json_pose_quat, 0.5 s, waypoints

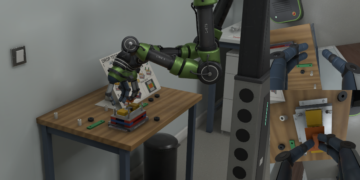R 434 185 141, 0 -1 -100, -100 0 0, 6, tips 0 -10 143, 12 13 145, -12 13 146. L 345 404 210, 0 -1 -100, 25 97 -1, 30, tips 0 24 145, 12 -23 146, -12 -23 146. Base. Camera -606 1761 848, 51 -79 -34, -84 -54 0
{"right": {"position": [0.434, 0.185, 0.141], "rotation": [0.001, 0.706, -0.708, 0.003], "gripper": 0.006, "thumb": [0.000, -0.010, 0.143], "index": [0.012, 0.013, 0.145], "middle": [-0.012, 0.013, 0.146]}, "left": {"position": [0.345, 0.404, 0.210], "rotation": [0.003, 0.127, 0.992, -0.003], "gripper": 0.030, "thumb": [0.000, 0.024, 0.145], "index": [0.012, -0.023, 0.146], "middle": [-0.012, -0.023, 0.146]}, "base": [0.000, 0.000, 0.000]}

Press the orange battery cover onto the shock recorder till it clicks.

{"right": {"position": [0.434, 0.189, 0.137], "rotation": [-0.002, 0.708, -0.706, -0.002], "gripper": 0.000, "thumb": [0.000, 0.014, 0.130], "index": [0.012, -0.010, 0.134], "middle": [-0.012, -0.010, 0.135]}, "left": {"position": [0.344, 0.403, 0.210]}}
